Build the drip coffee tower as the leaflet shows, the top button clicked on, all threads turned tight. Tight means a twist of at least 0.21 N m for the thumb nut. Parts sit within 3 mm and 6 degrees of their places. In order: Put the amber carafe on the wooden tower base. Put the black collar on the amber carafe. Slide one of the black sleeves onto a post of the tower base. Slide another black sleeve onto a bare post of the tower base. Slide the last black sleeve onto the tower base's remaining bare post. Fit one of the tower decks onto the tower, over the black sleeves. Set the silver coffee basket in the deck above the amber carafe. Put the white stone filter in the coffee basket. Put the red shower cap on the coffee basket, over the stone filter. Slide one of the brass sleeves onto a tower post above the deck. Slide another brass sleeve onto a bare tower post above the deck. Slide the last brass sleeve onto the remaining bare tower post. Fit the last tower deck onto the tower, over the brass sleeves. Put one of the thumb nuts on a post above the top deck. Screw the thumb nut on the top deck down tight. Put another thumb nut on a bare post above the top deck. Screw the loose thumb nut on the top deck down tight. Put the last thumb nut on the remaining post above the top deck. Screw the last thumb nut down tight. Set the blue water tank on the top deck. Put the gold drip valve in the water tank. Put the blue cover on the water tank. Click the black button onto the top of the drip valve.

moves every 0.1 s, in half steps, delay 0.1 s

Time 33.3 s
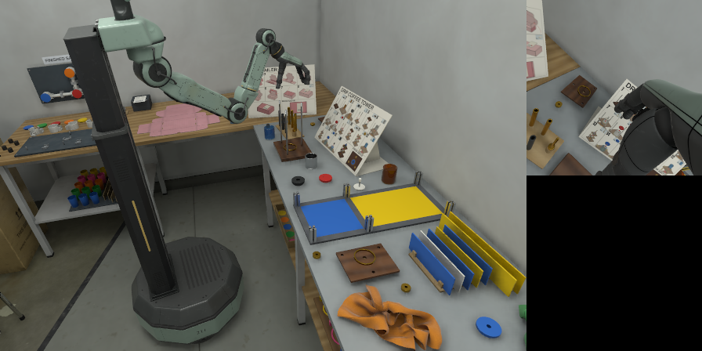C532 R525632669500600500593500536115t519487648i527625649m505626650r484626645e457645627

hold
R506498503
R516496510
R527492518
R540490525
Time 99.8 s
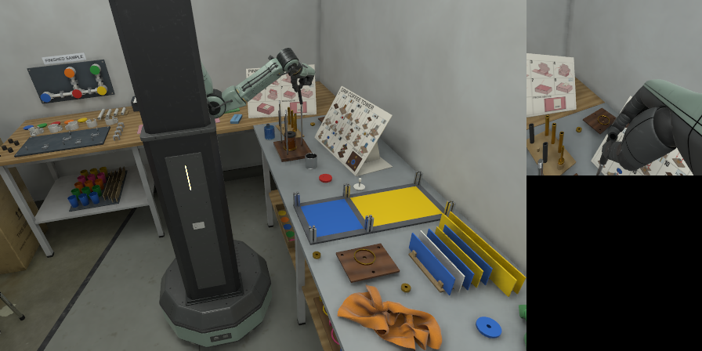C532 R533631649486592537575485565000t520544648i521571650m508555576r487551567e444621595

R517500514484500516500
R510500510490500510500
hold
R500498500499500501500
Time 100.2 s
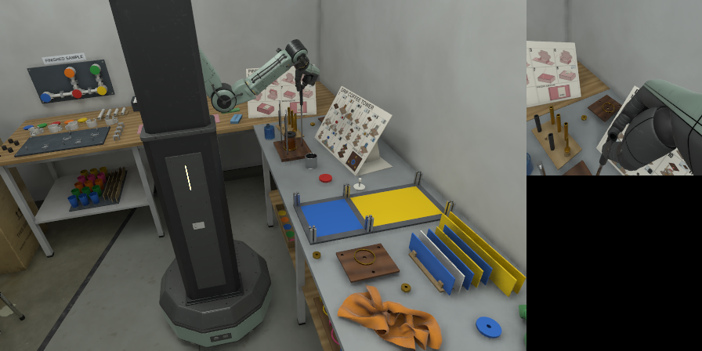C532 R535631651478593530575497566000t520544648i521571650m508555576r487551567e451618597

R499498499
hold
R500502500
R500516500
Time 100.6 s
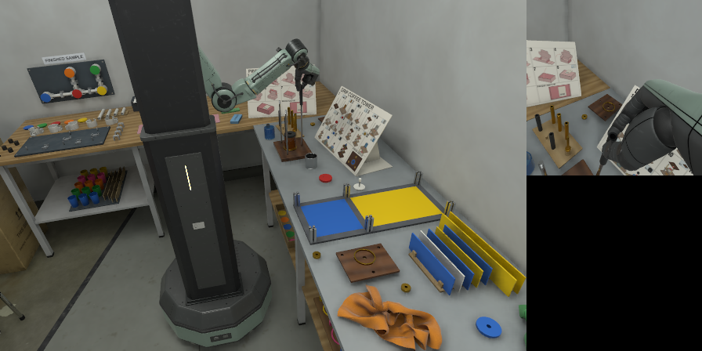C532 R535631651478593529575497566000t520544648i521571650m508555576r487551567e451618597

R500532500
R500552500
R500570500
R497582500
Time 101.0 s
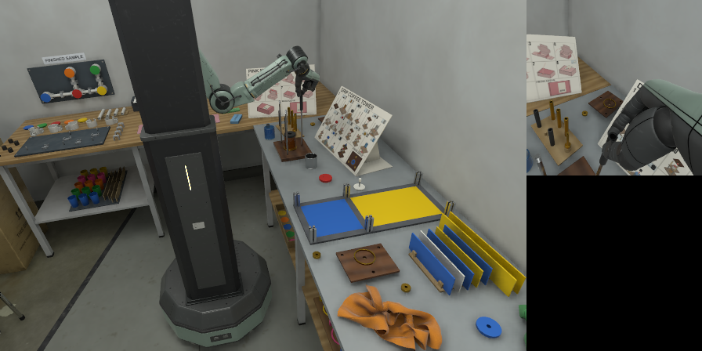C532 R535642651478593529575497566000t520544648i521571650m508555576r487551567e448620597

R500588500
R500590500
R499590499
R497590500
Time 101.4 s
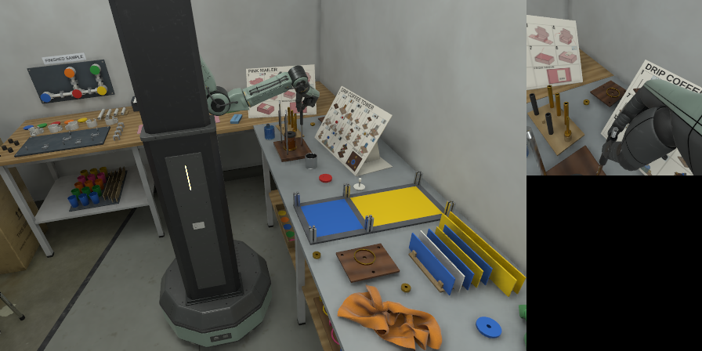C532 R535662651477593529575497566000t520544648i521571650m508555576r487551567e444621596

R497588500
R499582499
R499574499
R500554500
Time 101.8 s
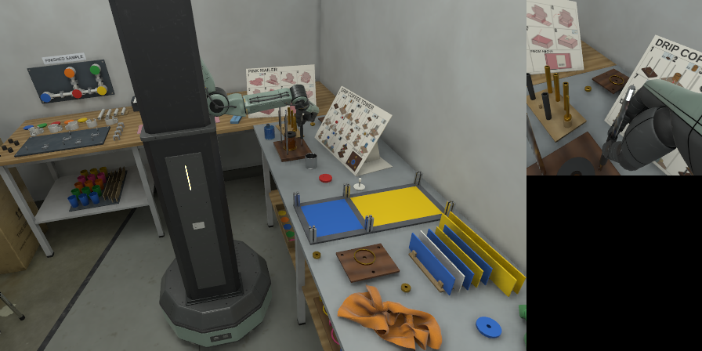C532 R535680651477593530575497566000t520544648i521571650m508555576r487551567e444622596

R500536500
R499524499
R500516500
R499508501
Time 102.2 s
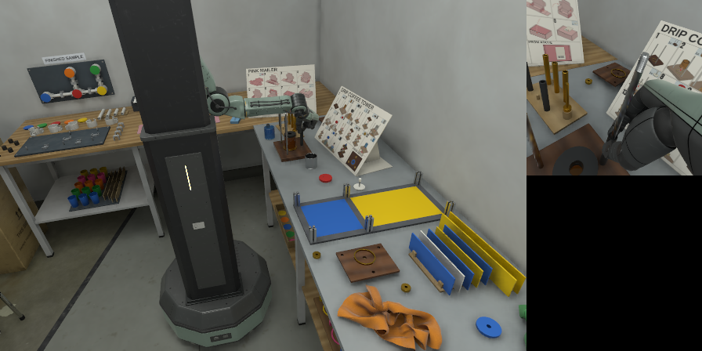C532 R535686651478593530575497566000t520544648i521571650m508555576r487551567e444621596

hold
hold
hold
hold
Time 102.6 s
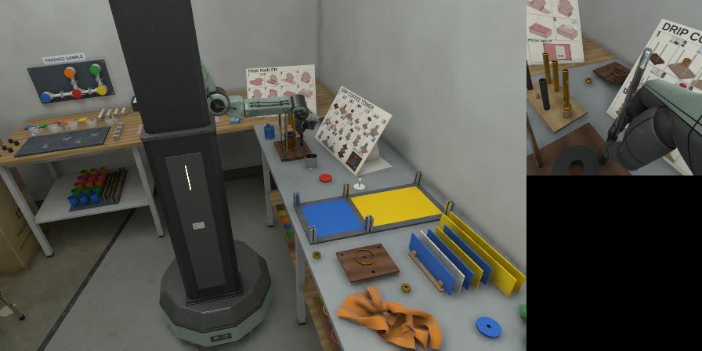C532 R535686651478593529575497566000t520544648i521571650m508555576r487551567e444621596

Rt501507498i501492498
Rt500501500i500499500
Rt500499500i500501500
hold
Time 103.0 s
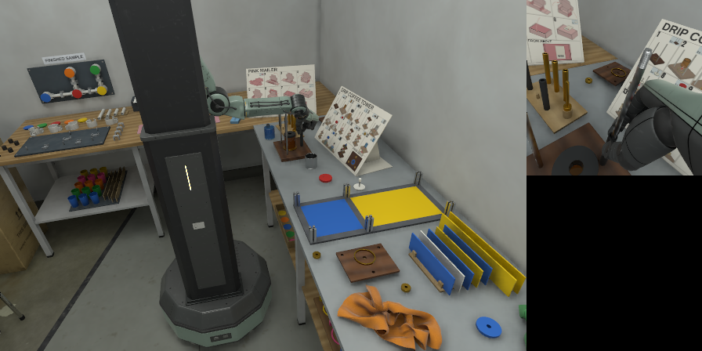C532 R535686651478593529575497566002t519543649i521573650m508555576r487551567e444621596

Rt500499500i500501500
hold
Rt500495500i499505500m500500501r500500501
Rt500491500i499507500m500501504r500498506
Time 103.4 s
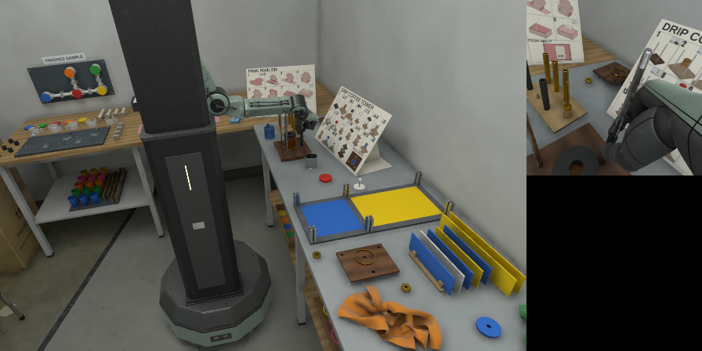C532 R535686651478593529575497566005t519541649i521575650m508555576r487551568e444621596

Rm500498508r500499506
Ri500502500m500498509r500499506
Rm500498507r500499506
Rm500500503r500499506
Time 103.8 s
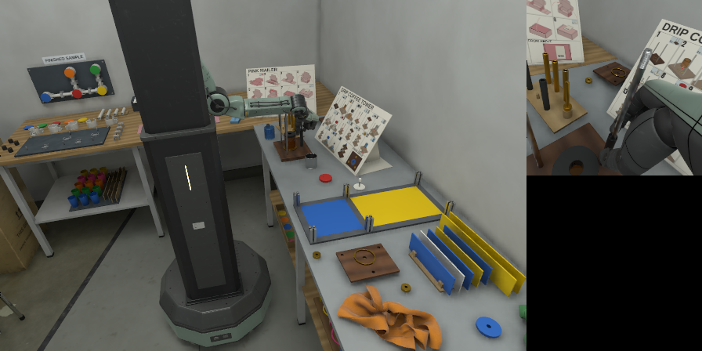C532 R535686651478593529575497566014t519533649i520580651m508552586r487549575e444621596

Rm500500503r500499504
R500498500
R503490497m499500503
R504476493
